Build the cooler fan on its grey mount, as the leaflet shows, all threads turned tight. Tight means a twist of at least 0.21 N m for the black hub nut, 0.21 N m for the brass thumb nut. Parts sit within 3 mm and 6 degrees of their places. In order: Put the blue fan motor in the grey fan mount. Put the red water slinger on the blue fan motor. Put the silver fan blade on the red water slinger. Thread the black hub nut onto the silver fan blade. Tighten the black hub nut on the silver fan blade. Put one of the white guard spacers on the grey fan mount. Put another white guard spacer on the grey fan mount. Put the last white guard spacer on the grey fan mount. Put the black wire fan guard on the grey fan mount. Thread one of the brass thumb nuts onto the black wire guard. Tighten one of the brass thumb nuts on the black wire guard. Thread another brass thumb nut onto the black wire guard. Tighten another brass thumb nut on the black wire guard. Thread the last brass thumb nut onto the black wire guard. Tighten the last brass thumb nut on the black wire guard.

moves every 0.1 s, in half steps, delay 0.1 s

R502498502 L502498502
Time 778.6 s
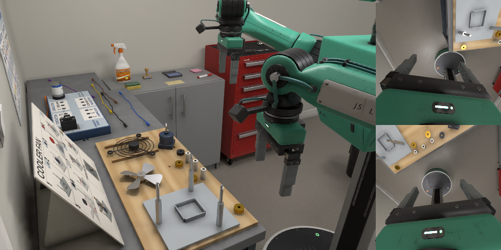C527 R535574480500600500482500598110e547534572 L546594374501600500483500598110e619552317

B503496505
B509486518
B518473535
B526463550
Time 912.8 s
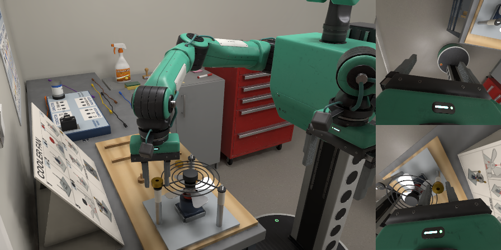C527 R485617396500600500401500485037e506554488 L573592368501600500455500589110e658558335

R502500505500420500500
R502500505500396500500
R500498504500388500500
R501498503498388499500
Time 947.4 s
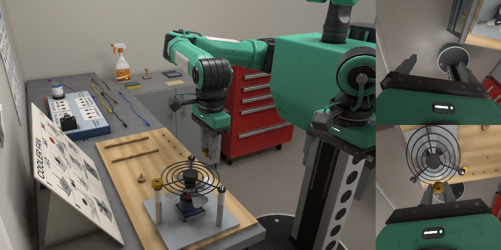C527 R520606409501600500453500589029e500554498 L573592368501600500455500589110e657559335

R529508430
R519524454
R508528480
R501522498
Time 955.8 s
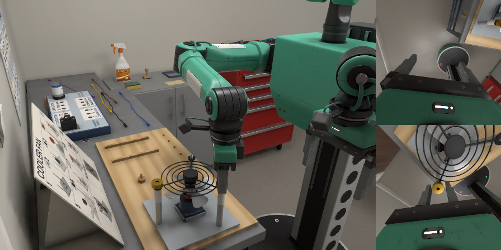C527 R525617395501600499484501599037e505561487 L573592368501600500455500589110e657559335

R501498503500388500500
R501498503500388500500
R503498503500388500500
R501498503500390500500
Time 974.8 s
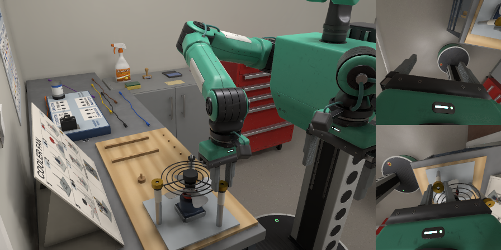C527 R525618395501600499411500454028e509545486 L573592368501600500455500589110e657559335

R503498503501500498510
R503498503501500498508
R501498503500496500500
R499498502500462500500
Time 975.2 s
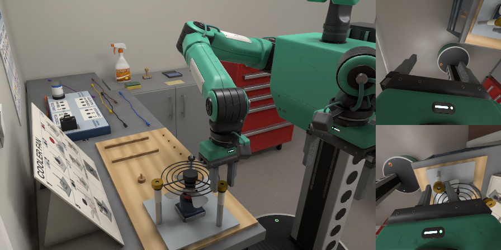C527 R525618395501600500413500450036e509545486 L573592368501600500455500589110e657559335

R500498504500420500500
R500498504500398500500
R500498504498390499500
R499498502497390501500
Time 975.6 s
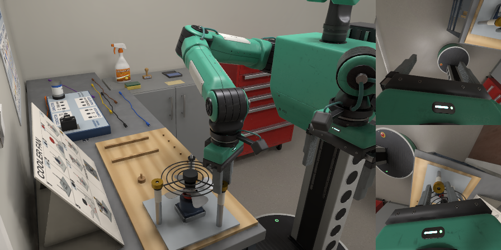C527 R525618395501600500470500405036e508549486 L573592368501600500455500589110e657559335

R501498503497390501500
R501498503500390500500
R500498504500388500500
R501498503497390501500
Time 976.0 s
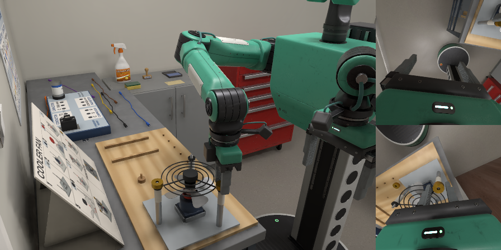C527 R525618395501600500539500408036e507553487 L573592368501600500455500589110e657559335

R501498503497390501500
R501498503500390500500
R500498504500390500500
R501500503498390499500
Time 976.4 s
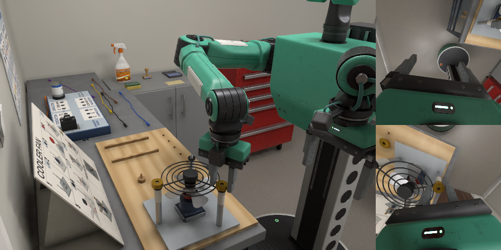C527 R525618395501600500594499465036e506556487 L573592368501600500455500589110e657559335

R501498503498390499500
R501498503500390500500
R501498503499388502500
R501498503498388499500
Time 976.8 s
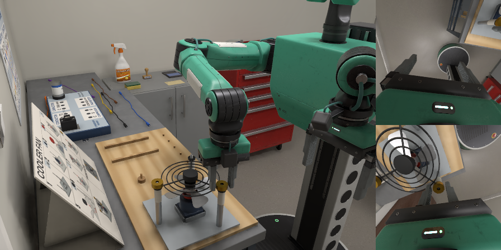C527 R525618395501600500585500552036e506558487 L573592368501600500455500589110e657559335

R500498504498390499500
R500498504498390499500
R501498503500388500500
R501498503500390500500
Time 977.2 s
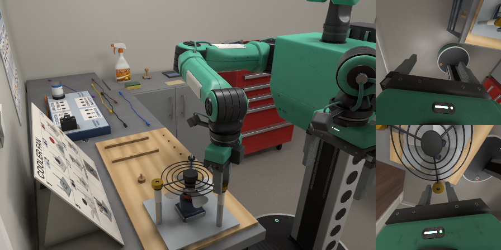C527 R525618395501600500521500598036e505561487 L573592368501600500455500589110e657559335

R503498503498392499500
R501498503498426499500
R501498503499468502500
R501498503
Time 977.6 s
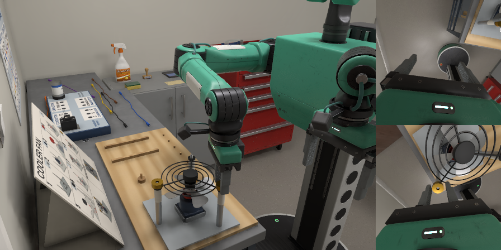C527 R525618395501600500478500597036e505562487 L573592368501600500455500589110e657559335

R501498503500500500464
hold
hold
hold
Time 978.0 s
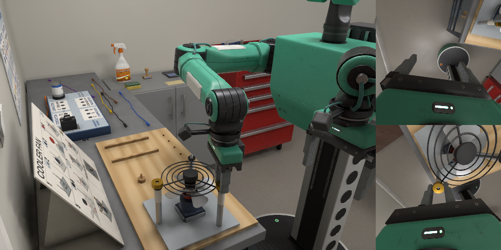C527 R525618395501600500478500598027e505562487 L573592368501600500455500589110e657559335

R500498504500504500500
R500498504500534500500
R500498504500574500500
R500498504500596500500
R500498504502602501500e506486496
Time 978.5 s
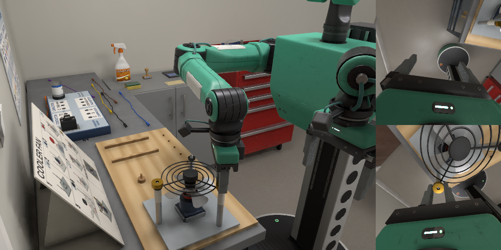C527 R525618395501600499522500598027e505561487 L573592368501600500455500589110e657559335

R501498503502602501500
R501498503502602501500
R501498503501602498500
R501498503501602498500
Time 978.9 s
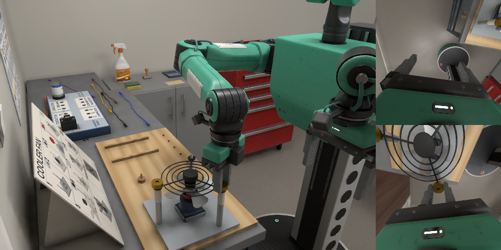C527 R525618395501600499582500557027e506558487 L573592368501600500455500589110e657559335

R501498503501602498500
R501498503501602498500
R501498503501602498500
R501498503501602498500
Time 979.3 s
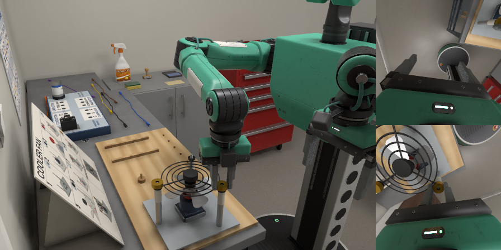C527 R525618395500600499599499486027e506556487 L573592368501600500455500589110e657559335

R501498503501602498500
R501498503501602498500
R501498503500584500500
R501498503500562500500
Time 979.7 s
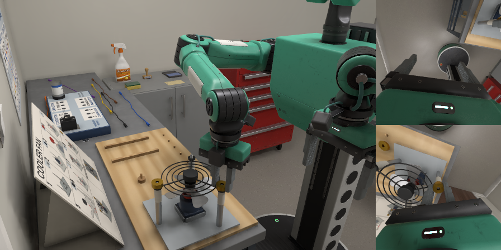C527 R525618395501600500567499426027e507554487 L573592368501600500455500589110e657559335

R501498503500552500500
R501498503500548500500
R500498504500548500500
R500498504501546498500
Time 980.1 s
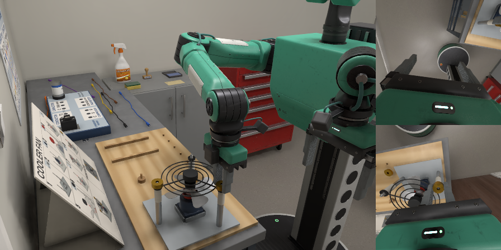C527 R525618395501600499540499408027e507553487 L573592368501600500455500589110e657559335

R500498504501546498500
R500498504500548500500
R500498504502548501500
R500498504502548501500
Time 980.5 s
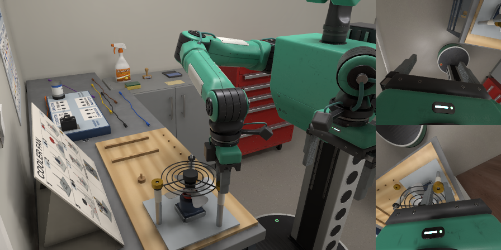C527 R525618395501600499502499400027e507551487 L573592368501600500455500589110e657559335

R501498503500500500500
hold
hold
hold
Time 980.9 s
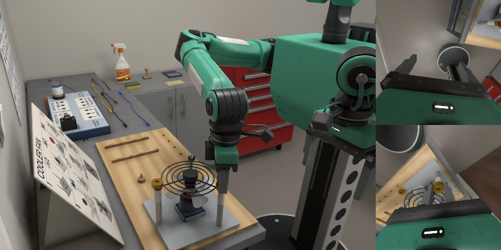C527 R525618395501600499502499400027e507551487 L573592368501600500455500589110e657559335

hold
R500498504500500500500
R500498504500512500500
R500498504500526500500
R501498503500534500500
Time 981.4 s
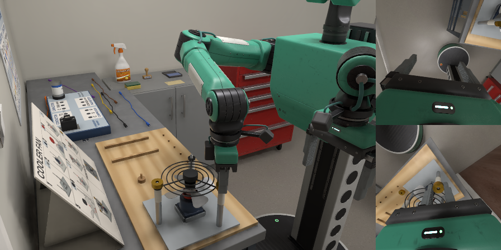C527 R525618395501600499494499400027e507551487 L573592368501600500455500589110e657559335

R501498503500534500500
R501498503500522500500
hold
hold
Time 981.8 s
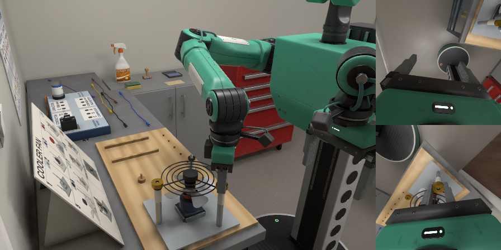C527 R525618395501600499480499402027e508550487 L573592368501600500455500589110e657559335

R500498504500504500517
hold
hold
hold
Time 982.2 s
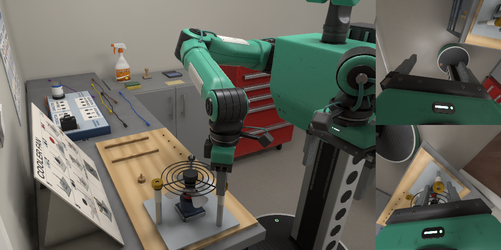C527 R525618395501600499479500402044e507550487 L573592368501600500455500589110e657559335

R501494503
R502480505
R501464509500494500500
R496460520500470500500
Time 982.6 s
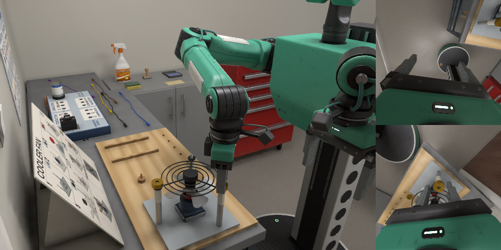C527 R525613396501600500482500402044e507549488 L573592368501600500455500589110e657559335

R492466531500446500500
R489480539498426499500
R487490542498416499500
R487496547500410500500
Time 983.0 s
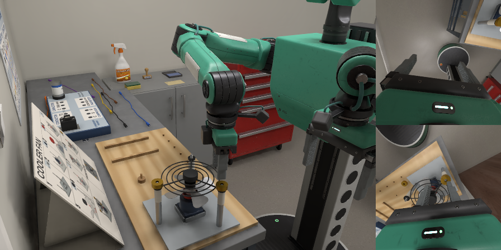C527 R523610402501600499529499404044e503548495 L573592368501600500455500589110e657559335

R487498549499408502500
R489498549499408502500
R488500551500410500500
R486500550500410500500
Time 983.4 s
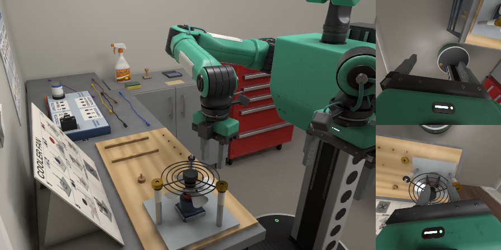C527 R519610413501600499586499450044e497550504 L573592368501600500455500589110e657559335

R486500550500408500500
R486498550500408500500
R484498554502408501500
R484500560499408502500
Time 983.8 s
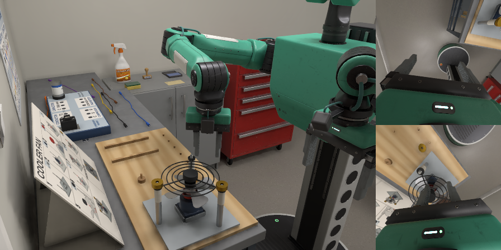C527 R516610422501600500600499506044e493553514 L573592368501600500455500589110e657559335

R483500562500410500497
R481500563500410500500e485506559
R481500562500408500500e487510553
R486506557500408500500e489516549
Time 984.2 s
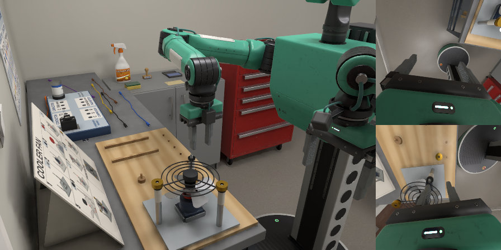C527 R512610435500600499575500566041e489555526 L573592368501600500455500589110e657559335

R488514551502408501500
R489522543502410501500
R490528535500410500500
R494536526500410500500
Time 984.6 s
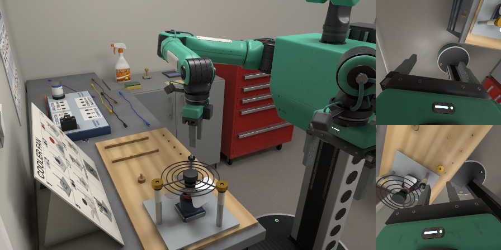C527 R509615444500600500517500598041e487560535 L573592368501600500455500589110e658559335

R495546517500408500500
R499554508500408500500
R500558504500410500500e498530499
R501560503500410500500
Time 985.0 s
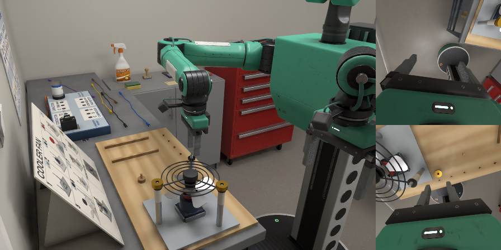C527 R509626446501600499453501588041e487567537 L573592368501600500455500589110e658559335

R501560503499410502497
R501558503499412502500
R501552503500420500500
R501540503500440500500
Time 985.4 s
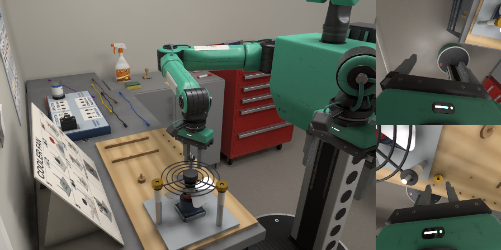C527 R509640446501600500407501538038e487574537 L573592368501600500455500589110e658559335

R501524503499460502500
R501512503500480500500
hold
hold
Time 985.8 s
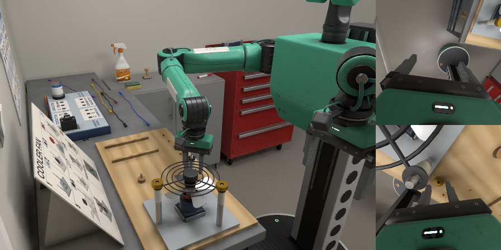C527 R509642446501600500403501526038e487576536 L573592368501600500455500589110e658559335

hold
R501514503499498502500
R499530502
R499538502
